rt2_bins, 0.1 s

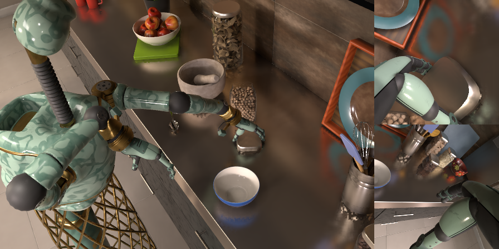R 327 -86 357, 0 0 -100, 100 0 0, 81, tips 13 -10 103, 18 89 104, 3 90 105. L 490 378 11, -2 8 -100, -97 -23 0, 81, tips 12 14 102, 17 -95 101, 3 -93 105. Camera 651 -636 1092, -26 67 -69, 96 26 -11

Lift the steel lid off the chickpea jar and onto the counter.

0 128 129 128 128 128 128 0 128 128 128 128 128 128 128 128 128 128 129 132 128 128 128 0 128 129 128 128 126 127 128 127 127
